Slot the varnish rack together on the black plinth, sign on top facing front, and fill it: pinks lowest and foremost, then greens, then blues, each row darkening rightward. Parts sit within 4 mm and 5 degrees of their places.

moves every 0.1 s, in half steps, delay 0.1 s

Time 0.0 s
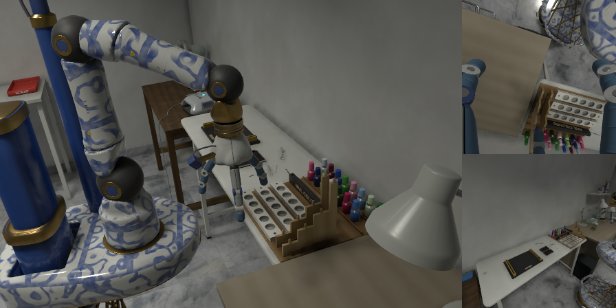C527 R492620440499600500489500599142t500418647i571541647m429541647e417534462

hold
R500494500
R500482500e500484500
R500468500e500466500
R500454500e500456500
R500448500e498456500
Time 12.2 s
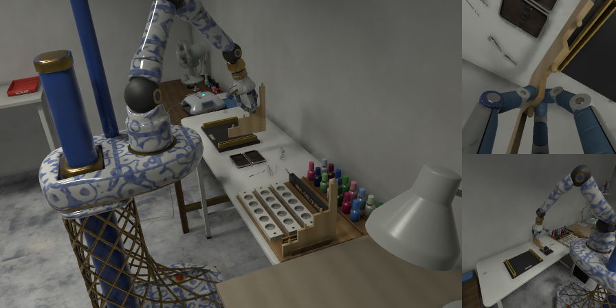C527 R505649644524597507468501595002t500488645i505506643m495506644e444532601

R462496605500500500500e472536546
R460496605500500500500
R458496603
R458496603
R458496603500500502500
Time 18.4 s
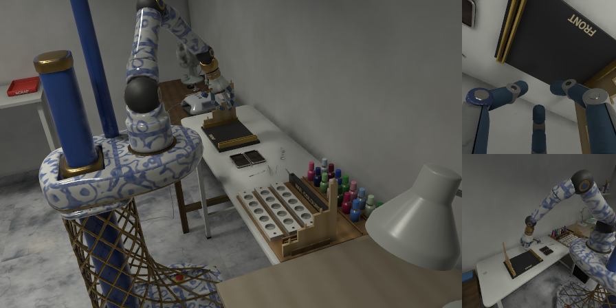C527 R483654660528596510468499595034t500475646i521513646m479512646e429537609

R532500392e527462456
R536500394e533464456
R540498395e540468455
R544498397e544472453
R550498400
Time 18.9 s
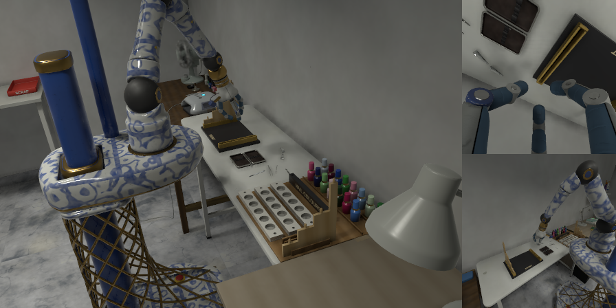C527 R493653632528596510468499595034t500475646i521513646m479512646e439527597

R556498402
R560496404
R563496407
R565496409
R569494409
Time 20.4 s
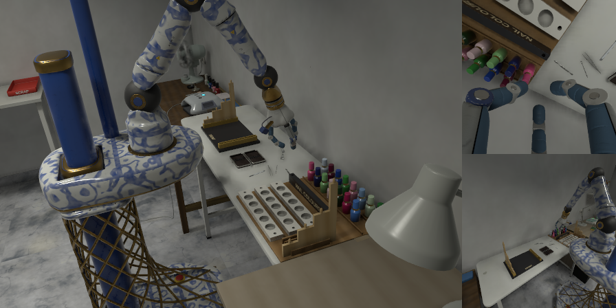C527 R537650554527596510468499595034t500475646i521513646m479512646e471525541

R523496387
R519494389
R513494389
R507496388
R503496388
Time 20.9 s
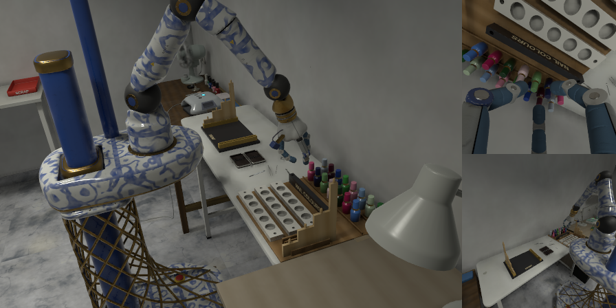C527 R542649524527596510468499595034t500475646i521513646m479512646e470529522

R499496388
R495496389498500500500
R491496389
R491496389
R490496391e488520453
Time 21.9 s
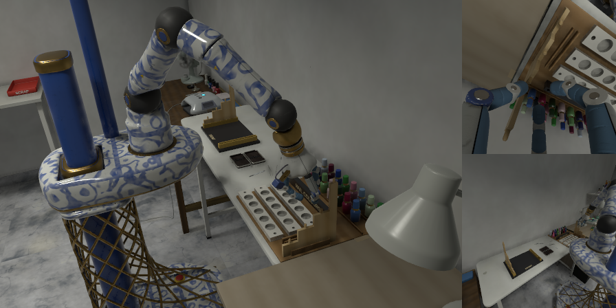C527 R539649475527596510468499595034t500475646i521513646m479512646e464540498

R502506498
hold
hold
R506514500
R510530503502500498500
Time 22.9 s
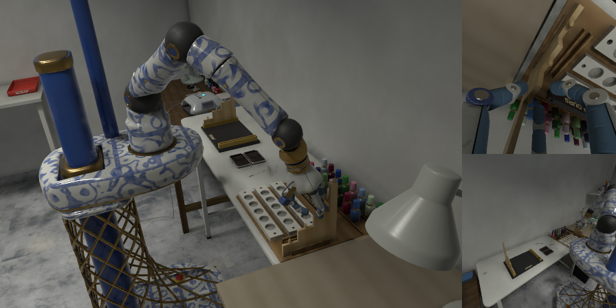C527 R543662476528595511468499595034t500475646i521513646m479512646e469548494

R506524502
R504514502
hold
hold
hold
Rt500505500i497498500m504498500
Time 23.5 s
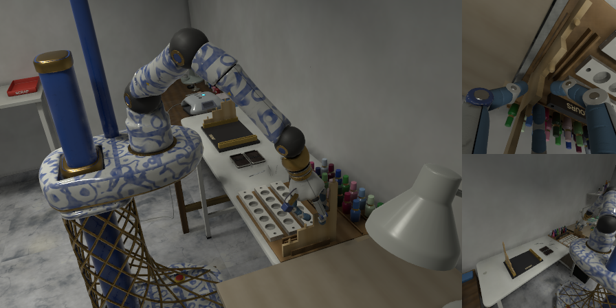C527 R544665477528595511468499595034t500475646i521513646m479512646e471550494

hold
Rt500505500i497498500m504498500
Rt500505500i497498500m504498500
Rt500505500i497498500m504498500
Rt500505500i497498500m504498500
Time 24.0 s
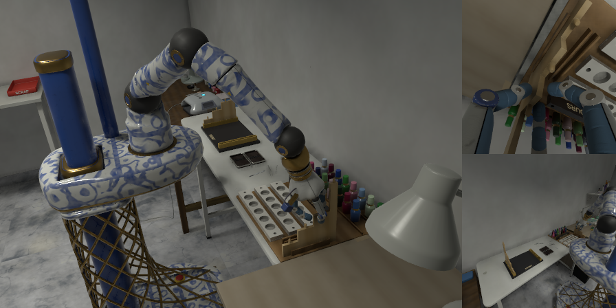C527 R544665477528595511468499595021t500483646i517510646m484509647e471550494

Rt500505500i496498500m504497500
Rt500505500i496498500m504497500
Rt500501500i496498500m504497500
Rt500499500i496498501m505497500
Ri496497500
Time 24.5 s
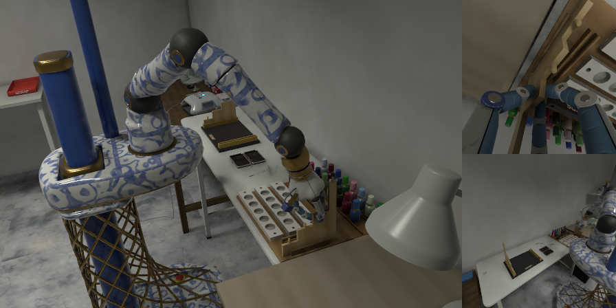C527 R544665477528595511468499595013t500486647i513508647m488507647e471550494

Ri496497500
Rt500513494i487492492m514491491
Rt500523487i476486481m525485480
R500490500t500528483i473483476m528482474
R500472500t500525484i478485480m524483479
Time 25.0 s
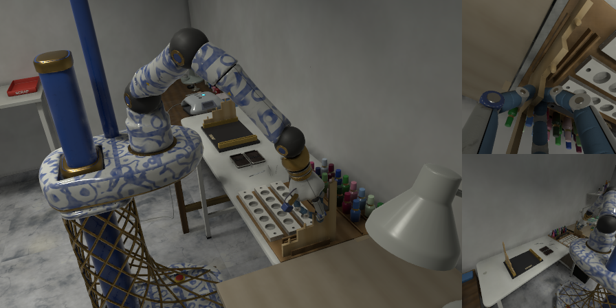C527 R544664477528595511468499595003t500487646i506505644m495505645e471550494

R499454512t500525485i477485480m523483480
R497444534
R497450562m525483478
R495472590500500502500
R494492606t500524485m524483478
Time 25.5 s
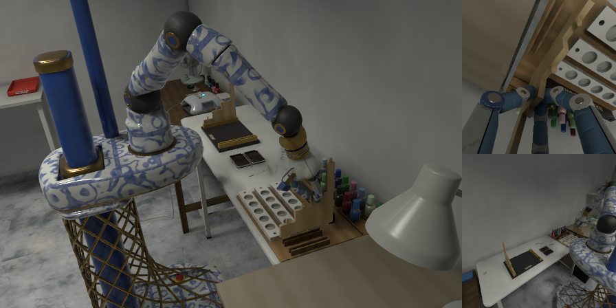C527 R543653489528595510468499595002t500488646i506506644m495506645e468539503

R492498610
R488498609500500502500
R486498609
R486498609
R484498607500498502500
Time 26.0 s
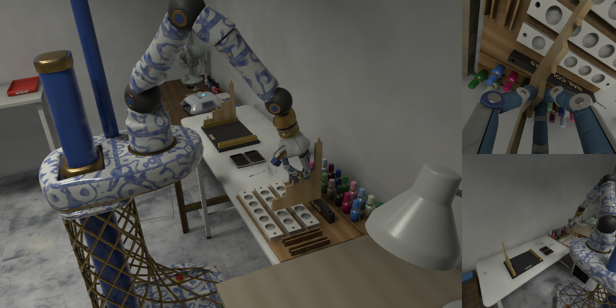C527 R540653518527596509468500595002t500488646i506506644m495506645e470531518

R484498607e508478573
R482498609500500502500e506480575
R480498609e502482572
R476498606500500502500
R476498606
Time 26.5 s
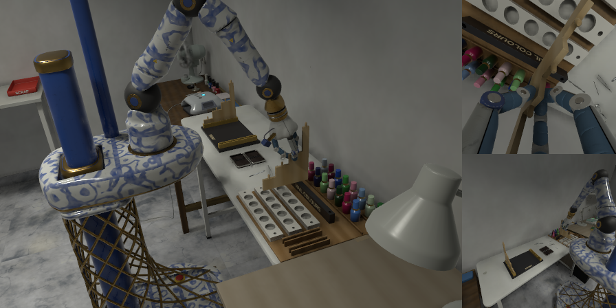C527 R534653547526596508468500595002t500488646i506506644m495506645e471526538

R474498608500498502500
R472498606
R470498606500500502500
R470498606
R466498606500500502500
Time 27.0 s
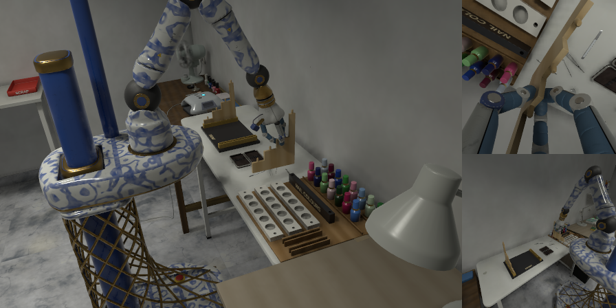C527 R526652575525597508468500595002t500488646i506506644m495506645e468523558

R464498604
R464498604
R462498603500500502500
R460498603
R458498603498498502500
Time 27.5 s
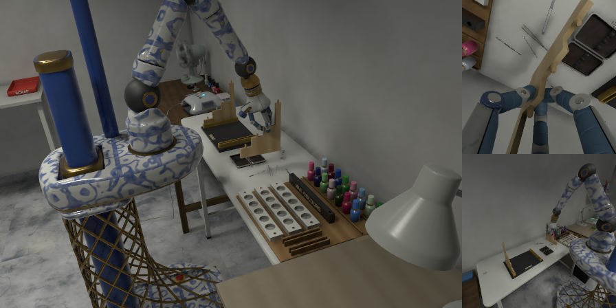C527 R516652603524597507468501595002t500488646i506506644m495506645e460524577

R456498601e457512569
R454498601e455514563
R452498601
R452498599500500502500
R452498597
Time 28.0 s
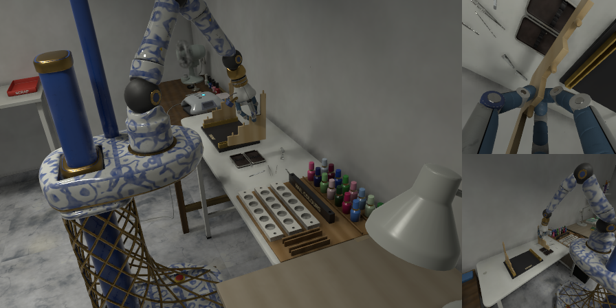C527 R505652627523597506468502595002t500488646i506506644m495506645e451527591

R453498589
R458498577
R469504558
R481516535
R491518517
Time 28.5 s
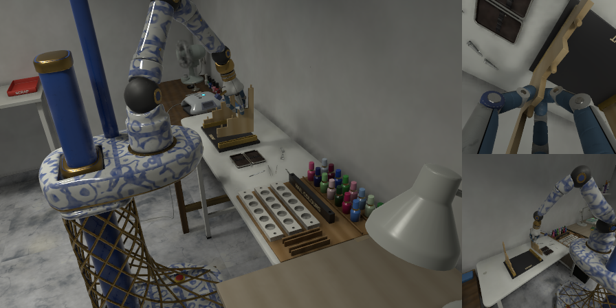C527 R495653647523597506468502595002t500488646i506506644m495506645e443533602

R496510506500500502500
hold
hold
R506510498502502498500
R512522497504502496500
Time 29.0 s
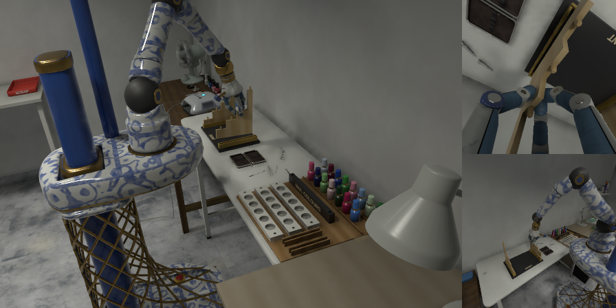C527 R494655648522597506468502595002t500488646i506506644m495506645e444534604

R510526497504502496500
R504522498
R504514500
R508508503
R504510500500500498500
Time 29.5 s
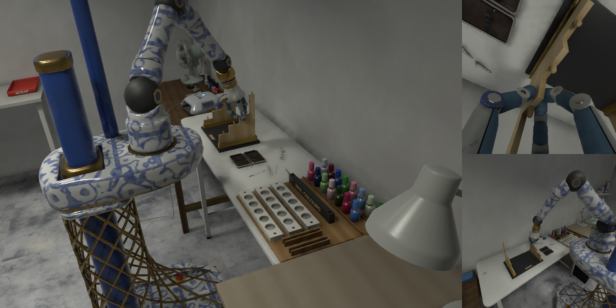C527 R497661648524597507469500595002t500488646i506506644m495506645e446537606

R496514498502500494500
R492516497503500492500
R492516497502500494500
R494512498500500496500
R496506500
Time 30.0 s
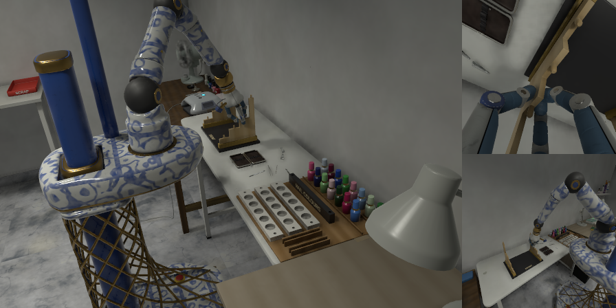C527 R496664648529595509469500595002t500488646i505506644m495506645e443539609

R498504500
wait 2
Rt500513493i488491491m513491490
Rt500500499i499500500m501500500
Rt500499500i501500500m499500500
Rt500499500i501501500m499500500
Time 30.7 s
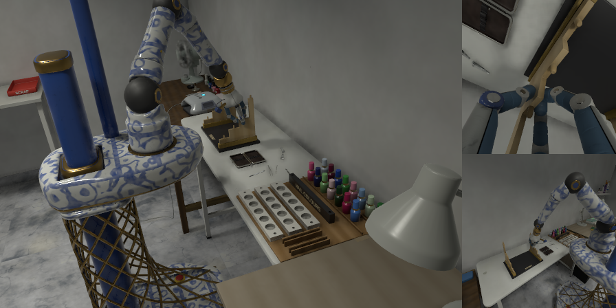C527 R495664648529595509469501595006t500486646i507507645m494507645e442539609

Rt500499500i501500500m499500500
Rt500498499i502501499m498501499
Rt500491500i509504501m489505500
Rt500484499i515507501m481508500
Rt500482500i519509502m479509501
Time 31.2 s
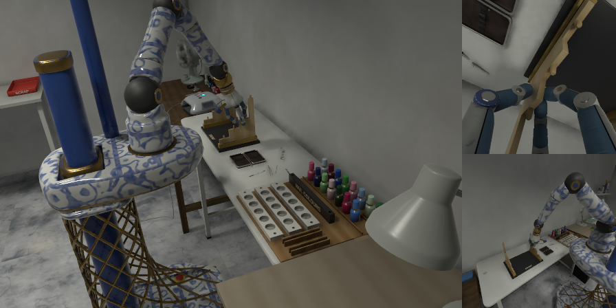C527 R495665648529595509469501595017t500480646i511509645m488509645e442539609

Rt500482500i520510501m481509501
Rt500485501i518509501m484509501
Rt500491501
hold
hold
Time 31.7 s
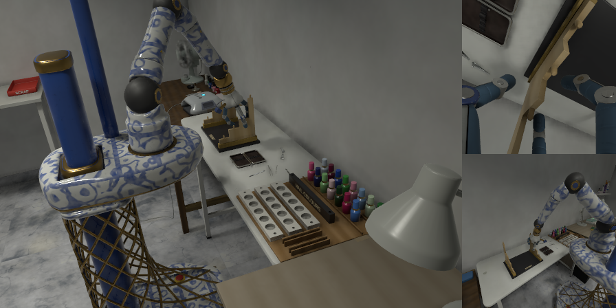C527 R495665648529595509469501595070t500457647i537521647m463522646e442539609

R498490498m499500500
R492474497
R485458483502504500500
R477448460502510502500
R479458434502520504500
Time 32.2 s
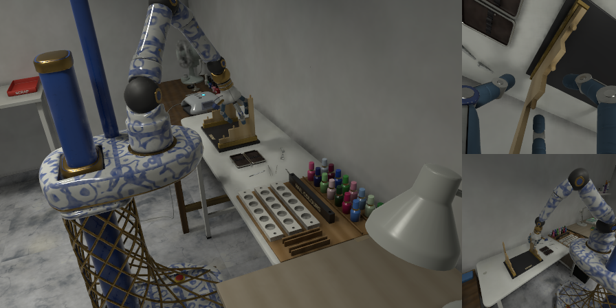C527 R492657643528595509472499596071t500456647i537522647m462522646e439533603

R487482409502530506500
R502504394501534508500
R519512389503536508500
R534516394503536508500
R546518399502534506500
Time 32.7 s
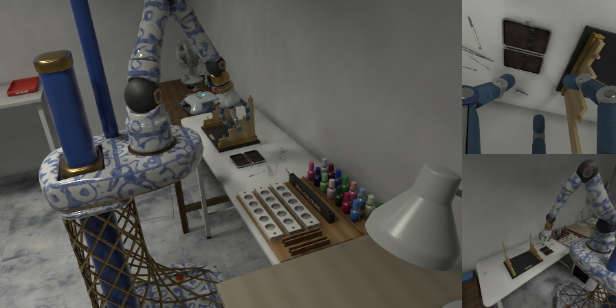C527 R494657617524597504503495600071t500456647i537522647m462522646e444526592

R552520400502532506500
R550522400504532506500
R546522397504534506500
R540522395501534508500
R534520394503536508500
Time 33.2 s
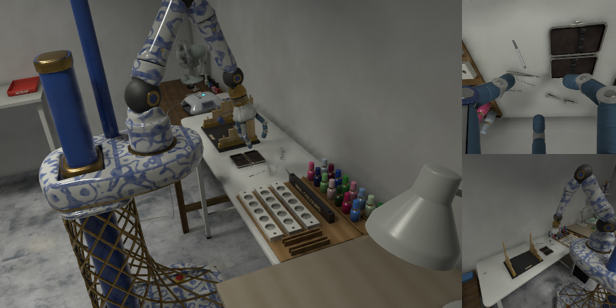C527 R507663589518598500533494594071t500456647i537522647m462522646e463527580

R528520392504536506500
R523520389504538506500
R516520391504538506500e545512439
R510520390504538506500e539512439
R504520392503538508500e535514433
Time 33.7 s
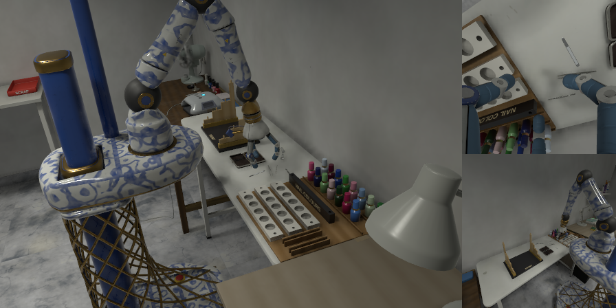C527 R512668561512599499564494577071t500456647i537522647m462522646e476530562

R498520394503538508500e530514428
R494518395501536508500e524514428
R490518395502536506500e519514429
R488518395504538506500
R485516403504536506500
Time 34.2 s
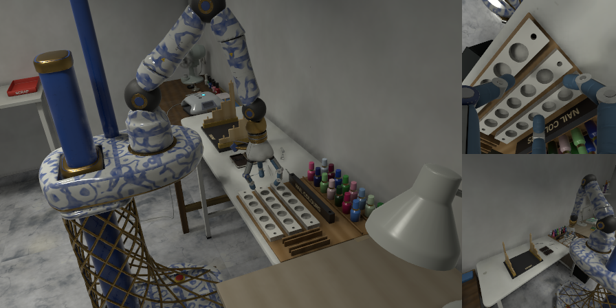C527 R510673532504600499587497550071t500456647i537522647m462522646e482534542

R487514415502530506500
R489518435502524506500
R493524459502516504500
R496522480
hold
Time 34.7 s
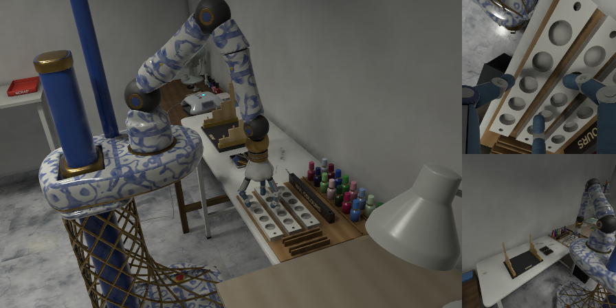C527 R508679517500600501595500533071t500456647i537522647m462522646e485539531

hold
hold
hold
R496516496498502500500
R495530490
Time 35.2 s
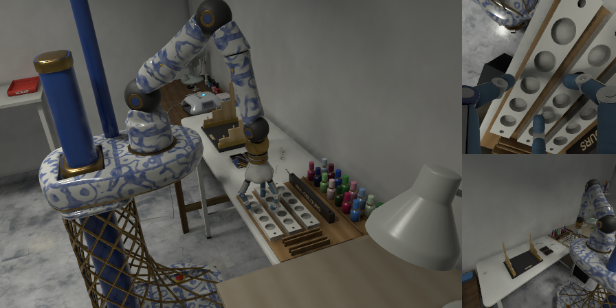C527 R507680517500600500595500532071t500456647i537522647m462522646e486540530

R497534492500502500500
R498528498
hold
R500504500
hold
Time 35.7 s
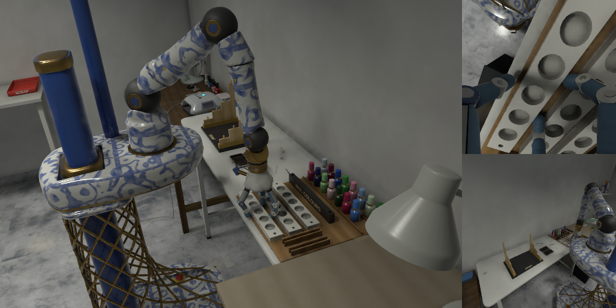C527 R507686516500600500595500531071t500456647i538522647m462522646e489545527

hold
Rt500503500i498499500m502499500
Rt500509500i493496500m507496500
Rt500513500i490494500m510494500
Rt500506500i491495500m510494500
Rt500501499i499500500m504497500
Ri502500500m504497500
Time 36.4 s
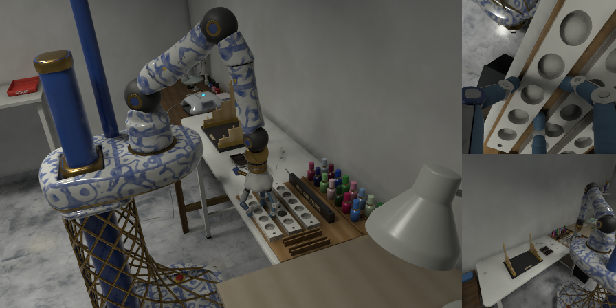C527 R507686516500600500595500532056t500464648i530518647m469519647e489545527

Rt500508498i495496498m504497498
Rt500515496i485490495m514491495
Rt500522493i476486490m522486490
Rt500522492i478485490m522485490
R500496500t500523492i485486492m515485492
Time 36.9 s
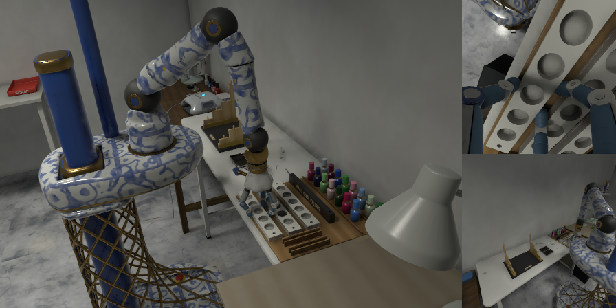C527 R507686516500600500595500531041t500465647i519517644m481517644e489545527

R500480500i487486493m512487494
R500462506t500522493i489487494m510487495
R502450528m509487495
R504446554
R506462585t500521493i492487495m508488495
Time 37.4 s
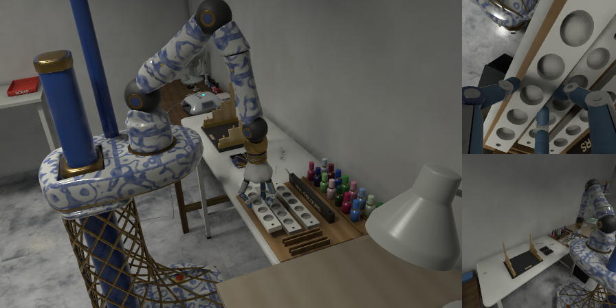C527 R507676522500600500595500531040t500465647i517517643m482517644e484537535

R506482605500500502500t500520494i493488496m507488496
R505492613t500519494i494488496m506489496
R505492613500500502500i494488496m505489496
R501490614t500518494i495488496
R497490614502498502500m504489496
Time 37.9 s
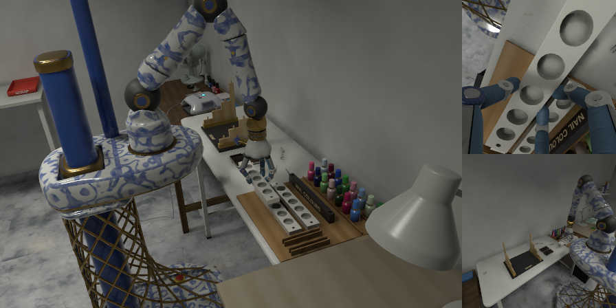C527 R508673551499600499595501531040t500464647i518517644m482517644e481534559

R489492612t500518495e473498584
R481492611t500519494m505488496e465498584
R471490610500500502500i494487496m506488496e460496575
R464490608e457496567
R458490603e453496561
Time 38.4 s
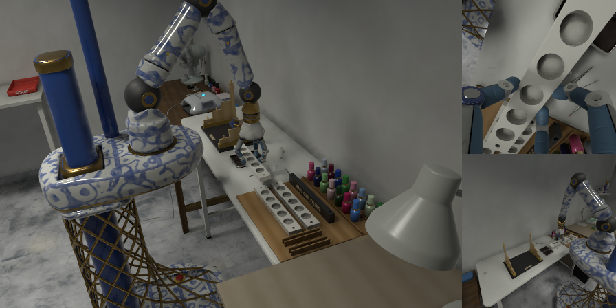C527 R502671580497600499595503532040t500464647i518516644m482516644e472533580

R450490600e450496556
R442490596e446496552
R439492594502500502500e442496548
R437492593
R438492596
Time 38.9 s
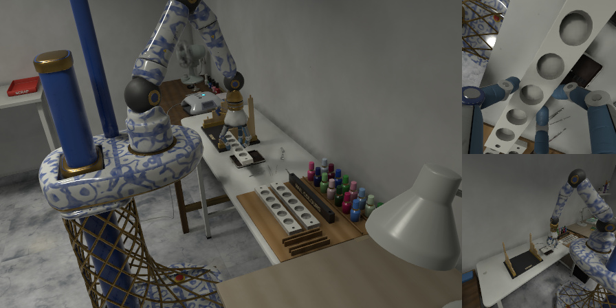C527 R487668606497600499595503532040t500464647i518516644m482516644e457532595

R442492598i495487496m505488496
R448494600500498502500
R454494601
R458494603
R462496605
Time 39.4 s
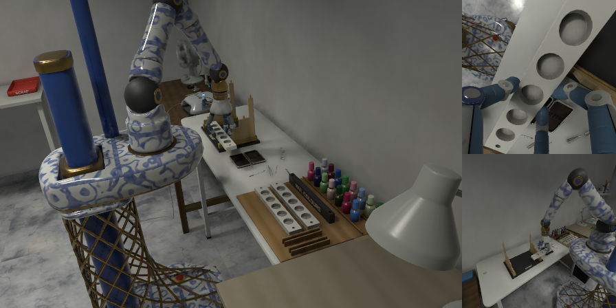C527 R473667633496600499595504532040t500464647i518516644m482516644e441536606

R468496608
R474496608502500502500t500520494i495486496m504487496
R476498606
R479500595e477542534
R486502579e482540531
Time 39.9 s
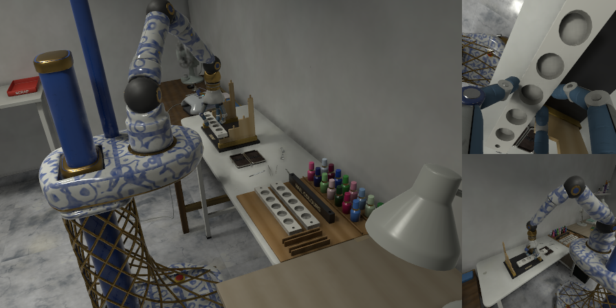C527 R466667661495600498594505532040t500464647i518516644m482516644e434547617

R502510554
R516518529
R515514509t500520494i496487496m503488497
hold
hold
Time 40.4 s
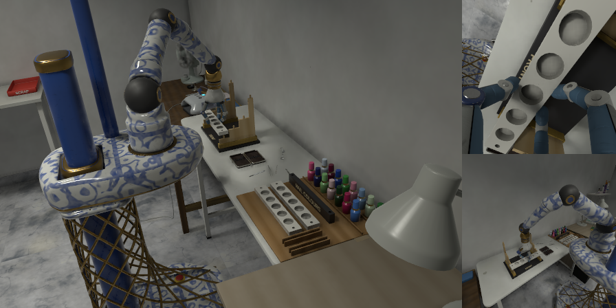C527 R467669669495600499594505532041t500464647i518516644m482516644e434553621

R500498498502500500500
hold
Rt500519494i497487497
R500500500
R502504502498498502500
